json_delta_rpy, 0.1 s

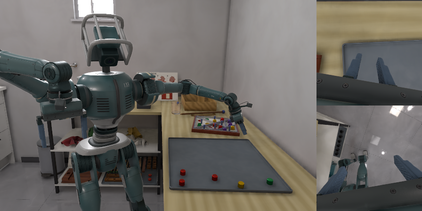R 382 -291 292, 0 0 -100, 0 -100 0, 110. L 363 696 94, 36 28 -89, 61 -79 0, 35. Base. Camera 1091 -431 583, -79 55 -26, 57 82 1

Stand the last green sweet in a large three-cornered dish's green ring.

{"left": {"position": {"x": 19.0, "y": -15.5, "z": -0.4}, "rotation": {"roll": 0.1, "pitch": -0.1, "yaw": -0.6}}}
